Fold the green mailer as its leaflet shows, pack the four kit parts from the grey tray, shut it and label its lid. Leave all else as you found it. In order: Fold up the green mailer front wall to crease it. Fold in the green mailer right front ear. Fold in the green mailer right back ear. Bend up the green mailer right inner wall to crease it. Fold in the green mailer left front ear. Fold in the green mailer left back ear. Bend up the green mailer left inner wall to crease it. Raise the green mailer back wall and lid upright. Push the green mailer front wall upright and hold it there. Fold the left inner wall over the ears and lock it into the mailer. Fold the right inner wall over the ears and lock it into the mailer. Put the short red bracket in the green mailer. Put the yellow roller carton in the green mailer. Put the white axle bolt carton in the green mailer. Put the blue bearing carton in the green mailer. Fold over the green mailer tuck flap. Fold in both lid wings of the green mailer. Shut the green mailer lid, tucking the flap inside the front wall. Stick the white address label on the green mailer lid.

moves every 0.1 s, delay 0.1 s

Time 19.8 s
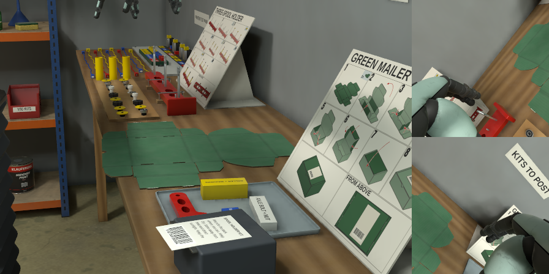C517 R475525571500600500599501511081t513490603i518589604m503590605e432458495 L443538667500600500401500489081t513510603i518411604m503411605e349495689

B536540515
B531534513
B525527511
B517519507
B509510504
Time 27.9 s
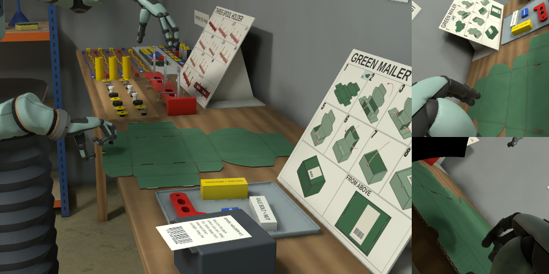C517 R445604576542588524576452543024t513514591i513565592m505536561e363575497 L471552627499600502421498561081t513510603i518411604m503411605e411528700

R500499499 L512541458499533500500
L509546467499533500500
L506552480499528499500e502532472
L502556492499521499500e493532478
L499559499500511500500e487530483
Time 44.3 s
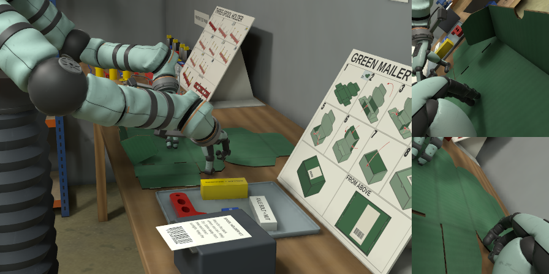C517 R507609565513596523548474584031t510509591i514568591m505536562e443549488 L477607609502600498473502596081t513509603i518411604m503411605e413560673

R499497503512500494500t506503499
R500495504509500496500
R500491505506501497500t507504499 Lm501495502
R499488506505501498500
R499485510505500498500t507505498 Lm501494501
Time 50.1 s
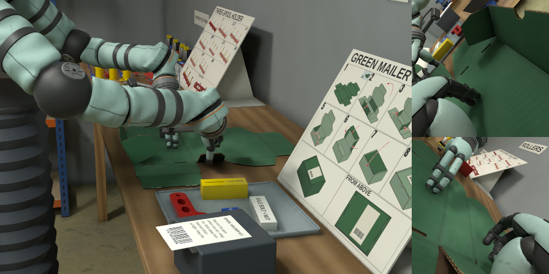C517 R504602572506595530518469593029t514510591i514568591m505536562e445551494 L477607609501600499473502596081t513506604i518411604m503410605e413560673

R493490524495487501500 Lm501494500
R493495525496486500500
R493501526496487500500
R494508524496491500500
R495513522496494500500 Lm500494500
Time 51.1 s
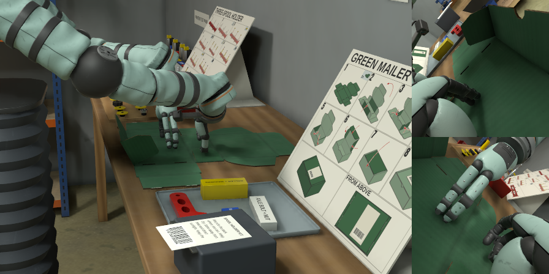C517 R498607594498599517488483598028t513511591i514568591m505536562e453548517 L477607609501600499473502596081t514505604i518411604m504410605e413560673

R506480483501505500500
R508482475503508500500
R507486468504512501500t500499500
R496487461504514501500 Lm500495500
R483489455504515500500
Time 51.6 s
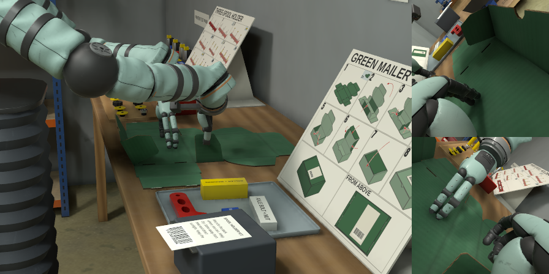C517 R500598584500598520501480598028t513512590i514568591m505536562e452545503 L477607609501600499473502596081t514505604i518411604m504410605e413560673

R474494454502517500500 Lt498499500
R470500456500518501500
R467504458499519501500
R466507461499519501500 Lt498499500
R466511464499519502500
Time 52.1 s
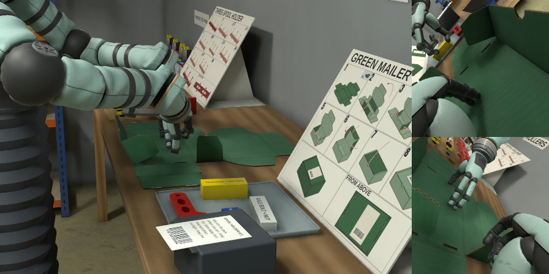C517 R486596559508597521533478592029t513511590i514568591m505536562e436540472 L477607609501600499473502596081t513506603i518411604m503410605e413560673

R468515468497519502500
R475522475495516503500
R484526483495512503500 Lm500494501
R492517492497507502500
R499505497
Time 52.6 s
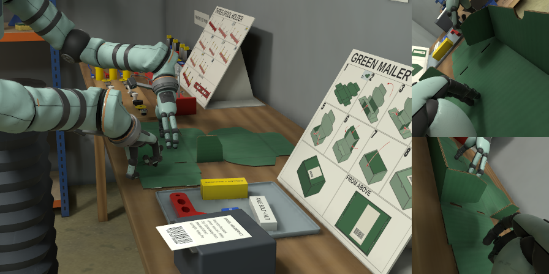C517 R470606544510599512561484578029t513511590i514568591m505536562e413547462 L477607609501600499473502596081t513506603i518411604m503410605e413560673

hold
R502500500 Lt499499500m501494501
hold
hold
hold
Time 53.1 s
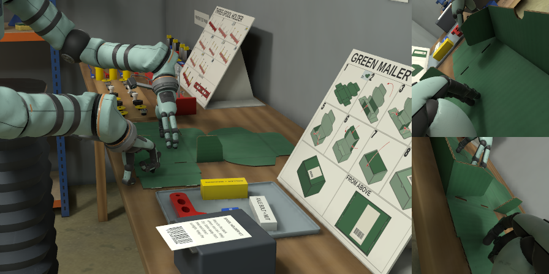C517 R469608543509599511563486576029t513511590i514568591m505536562e412548462 L477606609502600498473502596081t513506603i518411604m503410606e413560673

hold
hold
Lt499499500
Lm501494500
hold
Lm501495500
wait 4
Lt500499501
R502502500
R503507501500499501500 Lm502495500
R505508501499499501500 Lt500499500
R507504501
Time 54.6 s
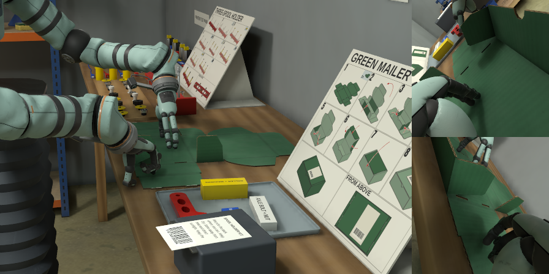C517 R470610543509599511562486577029t513511590i514568591m505536562e413548463 L477607609502600499473502596081t513506604i518411604m503410605e413560673

R508503501
R509503501
R508502501503500498500
R505501500508500494500
R503500499512500491500
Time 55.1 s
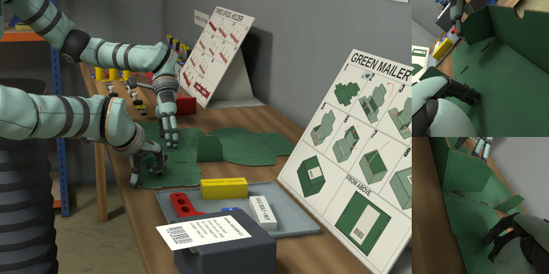C517 R473609544509599511562485577029t514510591i514568591m505536562e415548464 L477607609502600499472501596081t513506603i518411604m503410605e413560672

R503500499513500490500t498501500
R503499499512500489500
R502496499511500487500t497502500 Lm502496501
R502493501508499486500
R501491503501498485500
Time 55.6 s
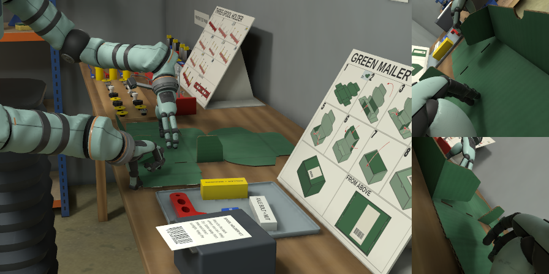C517 R473607544528591531557458571030t514510591i514568591m505536562e405551462 L477607609502600499472502596081t513506603i518411604m503410605e413560673

R500487505495499484500t497502499
R499482507492499485500
R499478509489498487500
R499477512487498488500t499502499 Lm503496501
R499478515487499490500
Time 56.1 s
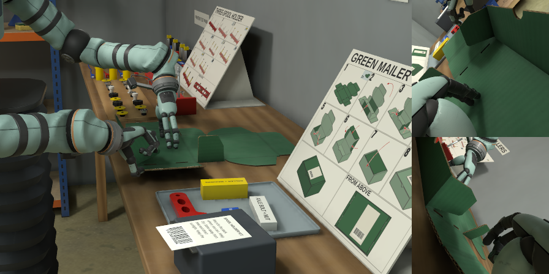C517 R473599546551583524542452577029t512510591i514568591m505536562e394558465 L477607609502600499472502596081t513506603i518411604m503410605e413560672

R499478518487499493500e500516516
R501487512493500499500t499502499
R504508495505502508500
R505525482514503515500t500502500 Lm504497501
R503532480517503520500
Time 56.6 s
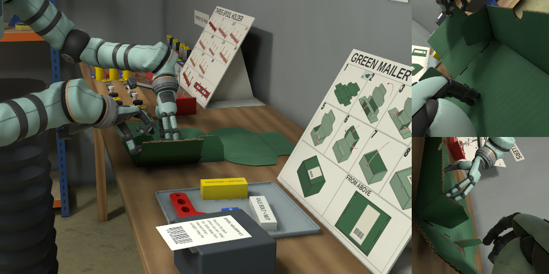C517 R471593550555583513540461583028t511512590i514568591m505536562e393562469 L477607609502600499472502596081t513505603i518411604m503409605e413560672

R502530483516506519500
R503523487514513515500t501499500
R503514492509514510500
R501506497504507505500 Lm503497501
hold
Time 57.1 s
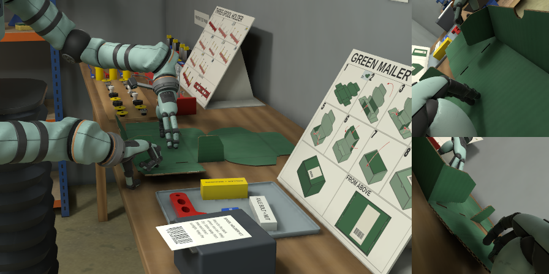C517 R472607543533589530564455562028t512512590i514568591m505536562e392559466 L478607609502600499472502596081t514506603i518411604m504410605e413560673

Rt501498500 Lm503498501
hold
Rt502498500
Rt502497500 Lt498499500
hold
hold
Lm503499501
hold
hold
Lt498499500m502499502
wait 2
Rt501498500
hold
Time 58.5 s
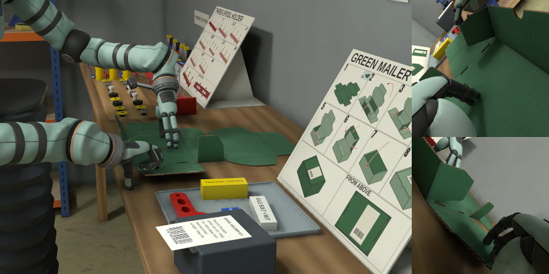C517 R472607542532590531565455561029t513511591i514568591m505536562e392560467 L477607609502600498472502596081t514506603i518411604m503410605e413560673

hold
R510500500500504499500 Lt498499500m503500501
R518498501500507499500
R513486505498505501500
R504472510496502503500
R499463517496500505500t499501500 Lm503500502
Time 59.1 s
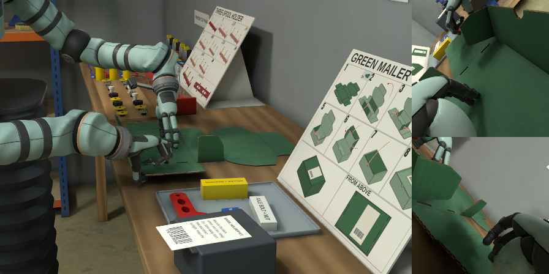C517 R476603544533591527570458557030t514509591i514568591m505536562e391564471 L477607609502600499472502596081t514506603i518411604m503410605e413560673

R497458525496499505500
R495461533496498505500t499502499 Lt497499500
R493468540496497505500
R492478544495496506500
R492486545494495507500
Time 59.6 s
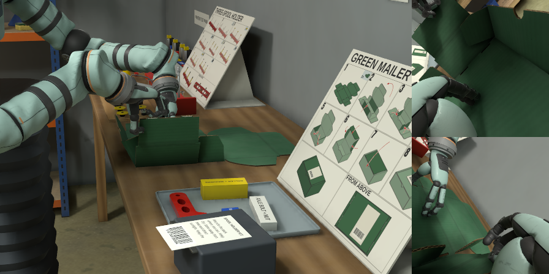C517 R473584561523595520572469563029t512511591i514568591m505537562e402569479 L477607609502600499472502596081t514506603i518411604m503410605e413560673

R493494542495495506500
R494499532496495504500t504502499m500500501
R494498501497493504500
R494494473497490504500t508503498
R496486465495488505500t508502498
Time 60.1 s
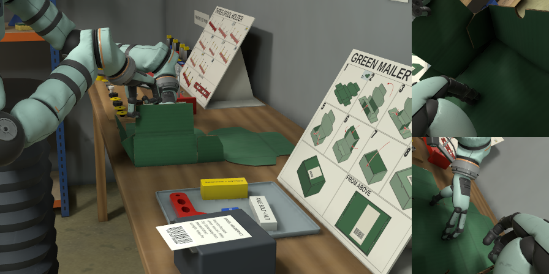C517 R468581572513598513565481573029t509511591i514568591m505537563e416571491 L477607609501600498472502596081t514506603i518411604m504410605e413560672

R499479471494488505500t506501499m500499499e518470471 Lm502501502
R501485483496492504500t500499500
Rt497498500
hold
Rt498499500
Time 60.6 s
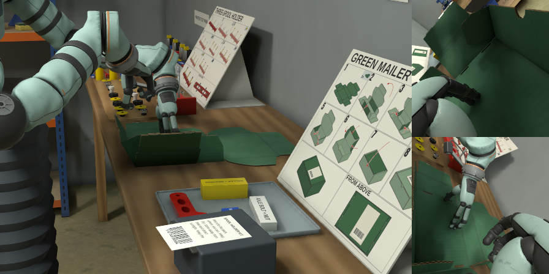C517 R467575562506599509555489583028t514512590i514568591m505536562e421560478 L477607609502600498472502596081t514506603i518411604m504410605e413560672

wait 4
R501499500i499500500
Rt501496504i499505503m500501504
Rt501486509i500519504m499509518
Rt501474508i503533501m498539534
Rt500467498i505532496m499566525
Rt499472491m499564507 Lt497499500m502501502
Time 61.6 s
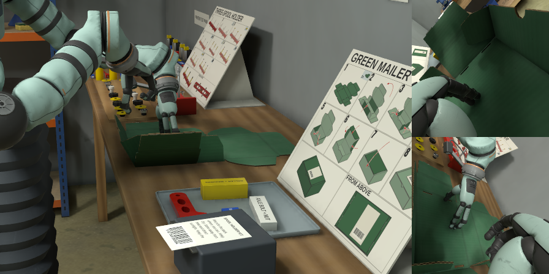C517 R467575562506599509555489583057t514498599i513587596m504546584e421560478 L477607609502600498472502596081t514506603i518411604m504410605e413560672

Rt499483490i503511495
Ri501505498
Rt500497497
Rt500499498 Lm502502503
Lt500503501m500501500
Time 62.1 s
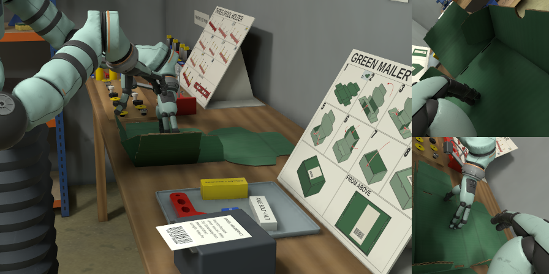C517 R467575562506599509555489583081t513469590i518610590m503610591e421560478 L477607609502600498472502596081t513506603i518411604m504410605e413560672

Lt499503501i498500500m500512500
Li497500500m500537489
Lt500503499i496500499m502550470
Li498500500m502546463
Li498500500
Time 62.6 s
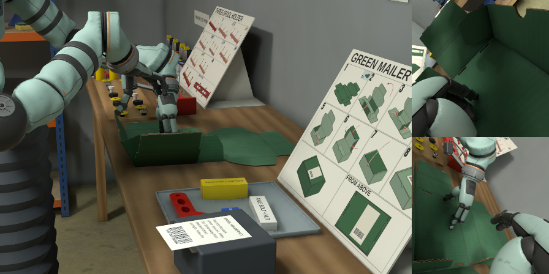C517 R467575561506599509555489583081t513469589i518610590m503610591e421560478 L477607608500600501473499596065t513510603i515410604m504454585e414560672

Li498501500m501505486
Lm500502494
Li498503501
R506500505498494501500t500505505i500494505m500495505 L499496504t501493500i499508503
R515501512496484502500t500510509i500488509m500489509 L500474505500497500500t501488496i499513500
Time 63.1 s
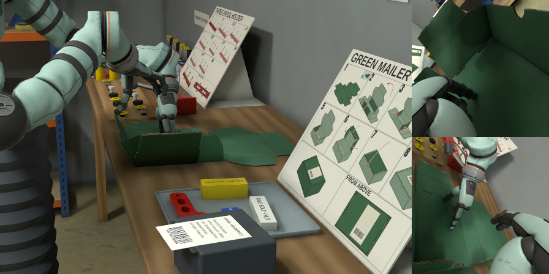C517 R467575562506599508554490584081t513469589i518610590m503610591e421560478 L477607608500600502474498596060t512509603i513408603m505463563e414559672

R520500516495477502500t500511509i500487509m500488509 L497455507499494500500t500485489i500512497
R518500517495475502500i500487508m500487508e534487520 L489450512499492500500t500488487i500510490
R515504521495475502500t500505503i500488507m500487507e532492528 L479457517498489499500t500493492i500510488
R514511528495476501500t500504502i500496503m500495503e529495536 L470467522497486499500t500496496i500504494e472494531
R509520531496480498500t500505502i500495502m500495502e518503538 L463481523495483497500i500503495e457503528
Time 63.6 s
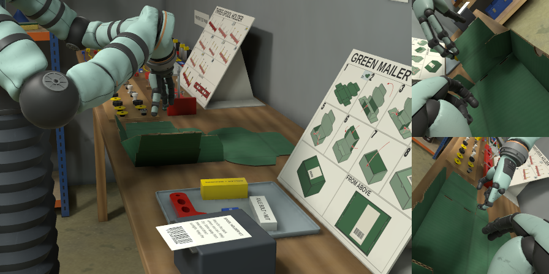C517 R478578572499600500513500599081t513481599i518592603m503592604e438553487 L472586615501600500459501591031t513490592i513430594m505463563e411553684

R502529531499486495500t500507503 L459496520493478495500t500497500i501503500e440514522
R497536525502492493500t500502501i500496502m500498501 L457505514491475493500t501488497i502512495m501500497e429523511
R496540515502495493500t500512503i500492502m500493501 L457508509490474492500t500499500i500500499m501500500e421527498
R497539507502497495500t500503501i500503499m500499500 L464516506492476492500t499503500i499497500
R498535501t500507502i500498501m500497501 L477529502494480494500i499495501m500500501
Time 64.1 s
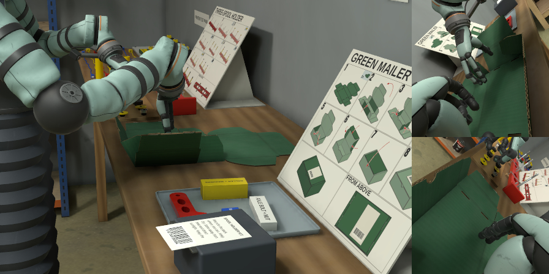C517 R479596585508600499491501600080t513492603i517582606m503586606e439561503 L450586624516598488425520564022t514484590i514435591m506463562e378561693

R499527499t500497500i500505498m500503499 L487529500497487497500
R500518499500501499500t500498500m500502500 L495515500499494499500t500502500
R501513499
R500513499i500502500
R499514499i500502500m499502501
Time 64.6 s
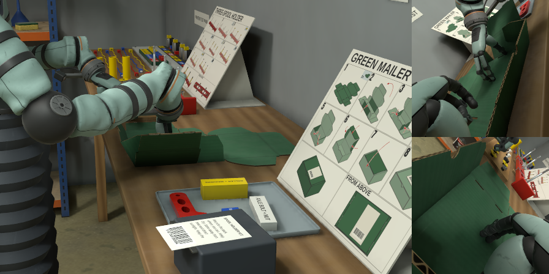C517 R479607585510599502491499600081t513490603i517587604m504587604e434565505 L446595624522597486417526549029t513489591i513432591m505463562e358568684

R500514499
Ri501501500m500503502
Rm500504502
Rt502501501m501505502
L502499500500500500500
Rt503502501
Rm501506503 L504511501
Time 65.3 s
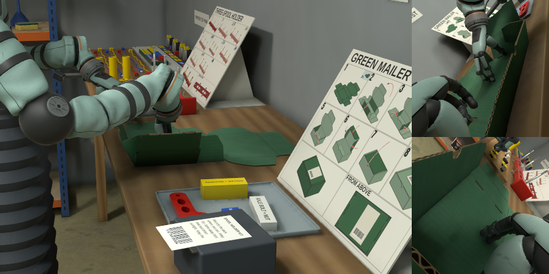C517 R479607586511599503492498600081t512490603i518588604m503586604e434566505 L445595624522597487417526550029t513489591i513432591m505463562e358568684

L509530502500498500500
Rm500507502 L515532503500500500500
L522516506500505501500
Rt503501500m501507501 L526500508501510501500
Rt504501500i500499500 L525493507501514501500
